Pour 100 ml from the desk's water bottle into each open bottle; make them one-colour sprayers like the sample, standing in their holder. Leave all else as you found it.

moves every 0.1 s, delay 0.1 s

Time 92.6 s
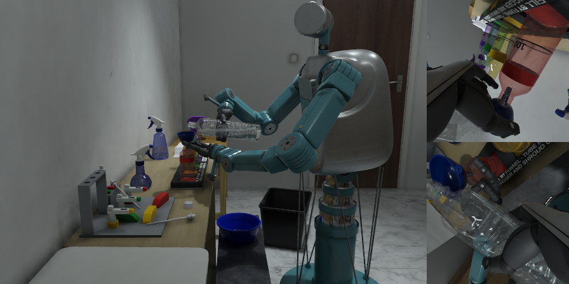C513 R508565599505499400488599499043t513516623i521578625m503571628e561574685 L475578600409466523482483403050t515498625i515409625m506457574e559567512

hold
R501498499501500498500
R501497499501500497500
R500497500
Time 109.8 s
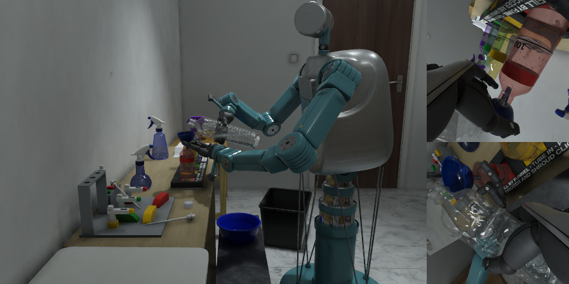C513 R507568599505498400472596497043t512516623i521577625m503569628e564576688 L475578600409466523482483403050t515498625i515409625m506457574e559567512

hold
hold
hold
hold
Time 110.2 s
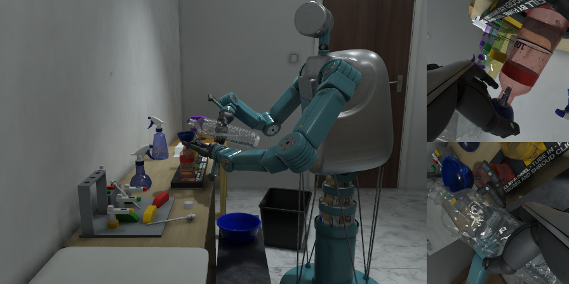C513 R507568599505498400472596497043t512516623i521577625m503569628e564576688 L475578600409466523482483403050t515498625i515409625m506457574e559567512

hold
hold
hold
hold
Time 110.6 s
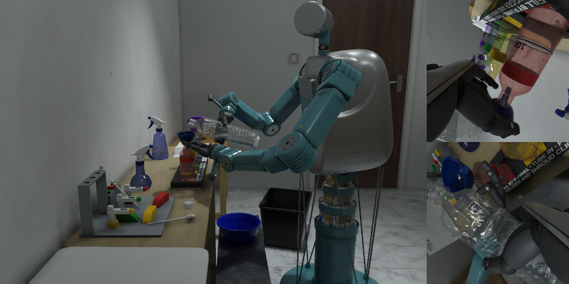C513 R507568599505498400472596497043t512516623i521577625m503569628e564576688 L475578600409466523482483403050t515498625i515409625m506457574e559567512

hold
hold
hold
hold
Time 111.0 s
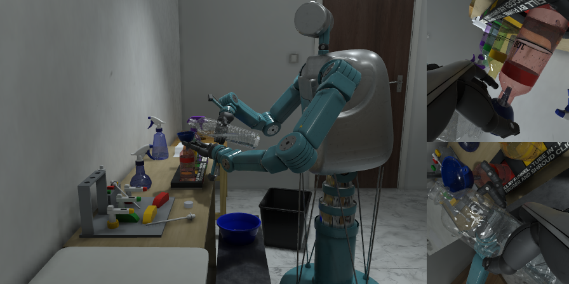C513 R507568599505498400472596497043t512516623i521577625m503569628e564576688 L475578600409466523482483403050t515498625i515409625m506457574e559567512

hold
hold
hold
hold
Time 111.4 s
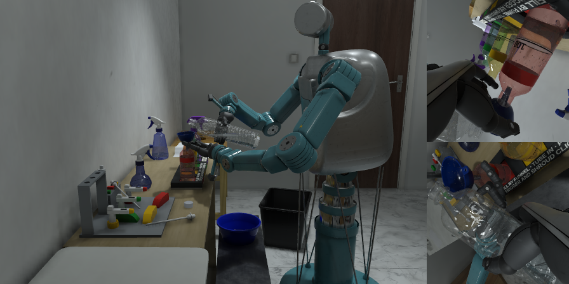C513 R507568599505498400472596497043t512516623i521577625m503569628e564576688 L475578600409466523482483403050t515498625i515409625m506457574e559567512

hold
hold
hold
hold
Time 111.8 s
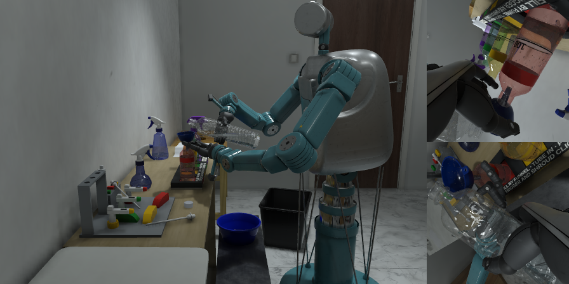C513 R507568599505498400472596497043t512516623i521577625m503569628e564576688 L475578600409466523482483403050t515498625i515409625m506457574e559567512

hold
hold
hold
R500496500 L500496500503500501500
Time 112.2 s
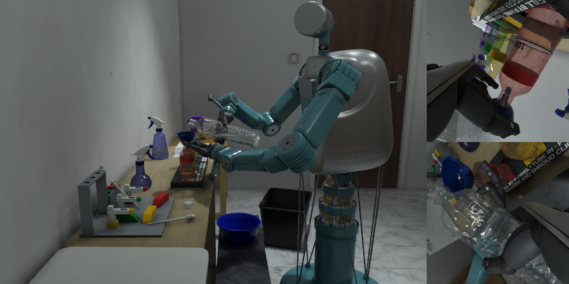C513 R507568599505498400472596497043t512516623i521577625m503569628e564576688 L475578600409466523482483403050t515498625i515409625m506457574e559567512

R499492500500499499500 L500492501506500503500
R499490500 L500488501509501505500
R499491500 L500487501511501506500
R499494499 L500488500511501505500
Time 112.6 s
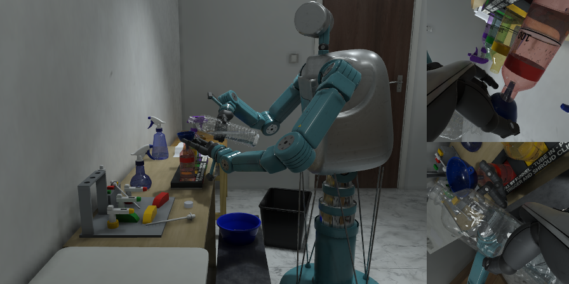C513 R507565599506498400472596496043t512516623i521577625m503569628e563575688 L475573600411458519482493402050t515498625i515409625m506457574e557567513

L500491501508501504500
R500499500501499499500 L500494500504500502500
hold
hold
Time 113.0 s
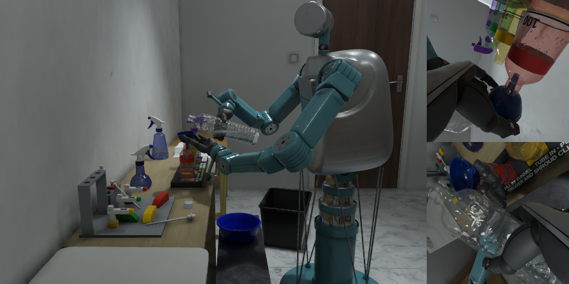C513 R507564599507498400472596496043t512516623i521577625m503569628e562574688 L475571600413454516482500402050t515498625i515409625m506457574e557568515

Lt500499500i500503500
Lt500496500i500505500
hold
Li500505500
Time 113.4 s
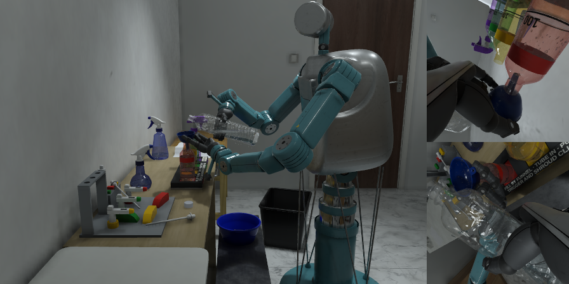C513 R507564599507498400472596496043t512516623i521577625m503569628e562574688 L475571600413454516482500402045t515496625i515413625m506457574e557568515

Lt500497500i500505500
Lt500497500i500505500
Lt501500500i500501500
Lt500496500i500504500m500500499
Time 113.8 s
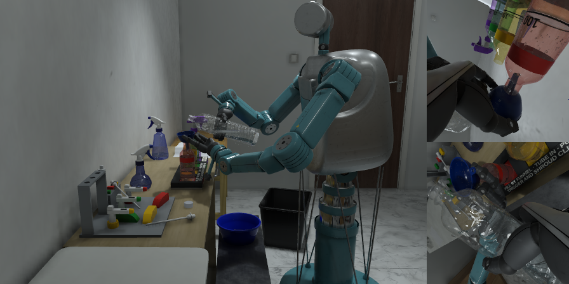C513 R507564599507498400472596496043t512516623i521577625m503569628e562574688 L475571600413454516482500402043t515495625i515416625m506457574e557568515

Lt500492500i501508500m500500497
Lt500489500i501510500
Lt500490500m500500497
Lt501489500i501511499m500500497
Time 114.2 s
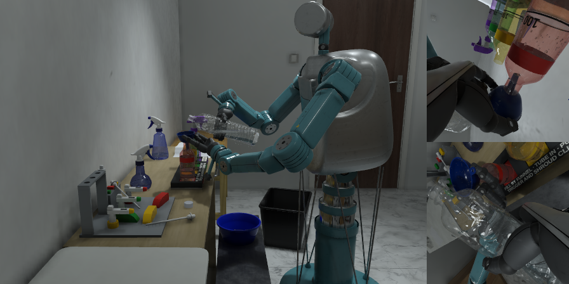C513 R507564599507498400472596496043t512516623i521577625m503569628e562574688 L475571600413454516482500402041t515493625i515418626m506457571e557568515

Lm500500497
Lm500500497
Lm500500497
hold
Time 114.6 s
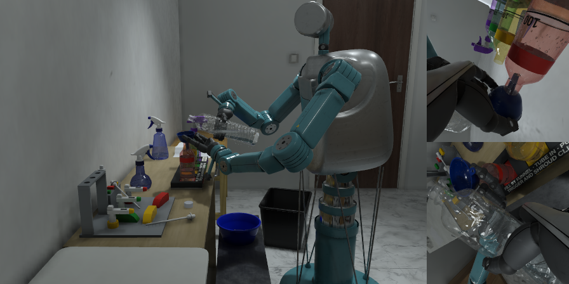C513 R507564599507498400472596496043t512516623i521577625m503569628e562574688 L475571600413454516482500402041t515494625i515419625m506457567e557568515

R500496500 L500497500m500500497
R500489500 L500490500
R500483500 L500483500
R501480500 L500480500i500509499m500499498
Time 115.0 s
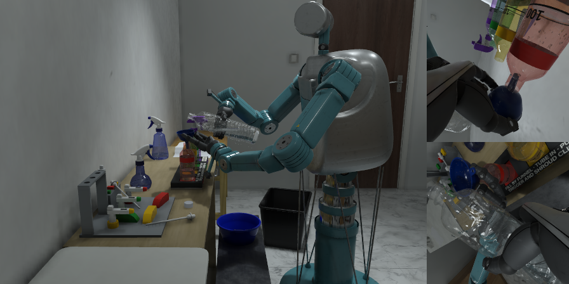C513 R507560599507498400472596496043t512516623i521577625m503569628e561573688 L475567600413454516482500402041t515494625i516419625m506457564e557567514

R501479502 L500480502
R501480506 L501481507
R501486513 L501486514
R502493522 L502493522
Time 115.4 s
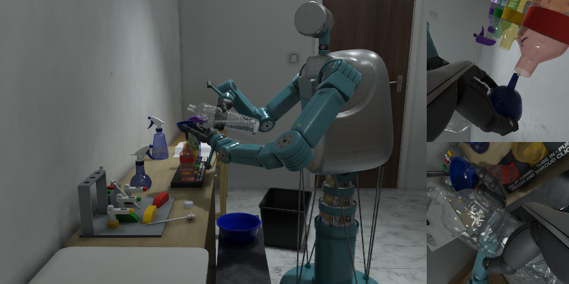C513 R507553602507498400472596497043t512516623i521577625m503569628e558570689 L475560603413454516482500402041t515494625i515418625m506456563e556567514

R502498528 L502498528
R502499530 L503500530
R503499529 L503500530
R503499529 L503500529
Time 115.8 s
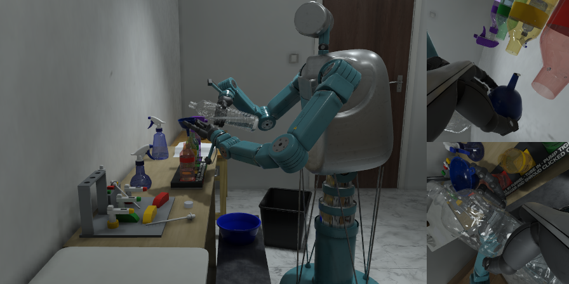C513 R507552614507498400472596496043t512516623i521577625m503569628e562570697 L475559615413454516482500402041t515494625i515418625m506456563e555571524

R502500527 L502500527t499489499m500499500
R502500524 L502500524
R502499517 L501501517
R501499508 L501500508
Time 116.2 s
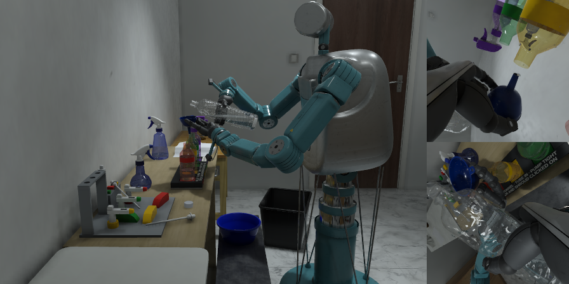C513 R508553624507498400472596496043t512516623i521577625m503569628e565569703 L476559625413453516482500402042t514493624i515418625m506455563e554574532

hold
hold
hold
R500502499 L501504500499500503500
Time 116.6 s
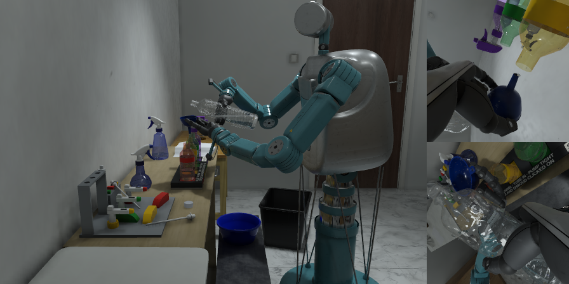C513 R508553624507498400472596496043t512516623i521577625m503569628e565569703 L476559625413454516482500402042t514493624i515418625m506455563e554574533

R501505499 L501509499497500505500
R501509499 L500513499496500504500
R501511500 L500514500497500503500
R500514500 L500515500
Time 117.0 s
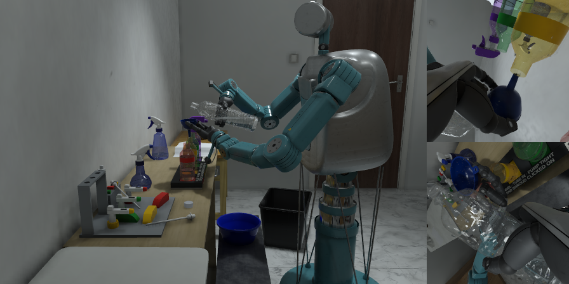C513 R508556624507498400472596496043t512516623i521577625m503569628e567571703 L476564625416449518482494402042t514493624i515418625m506455563e553573532

R500515500 L500516500t501489500i501510499
R500514500 L500515500
R500513500 L500512500t501492500i501508500
R500510500 L500507501t500497500i500503500
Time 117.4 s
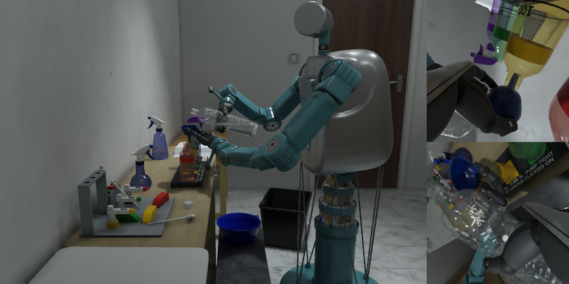C513 R508562624507498400472596496043t512516623i521577625m503569628e570573703 L476570625416449519482494402042t514493624i515418625m506455563e552573534

R501507500 Lt500501500i500499500
R501503500501501497500 Li500499500
R501500500501501496500 Lt500502500i500498500
R500499500501500496500 Lt500502500i500498500
